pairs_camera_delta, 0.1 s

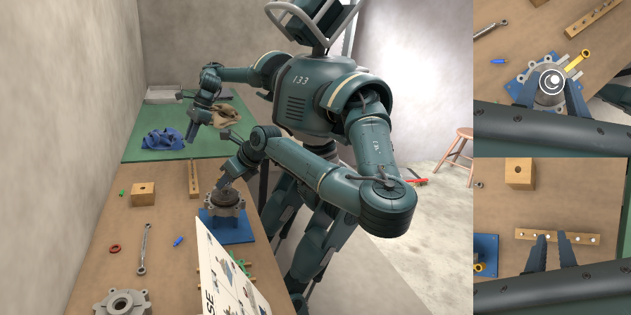R -170 -68 1089, -38 89 24, -43 -41 80, 18. L -30 69 860, -47 55 69, 64 -32 70, 39. Base. Camera 598, 2 -90 -44

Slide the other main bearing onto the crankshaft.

R: position x=-1 y=+0 z=+0 | L: position x=+1 y=+19 z=+9 rotation rx=-0.5 ry=+0.4 rz=-1.2 grip=-10 | base forward=+0 left=+0 turn_left=+0.0
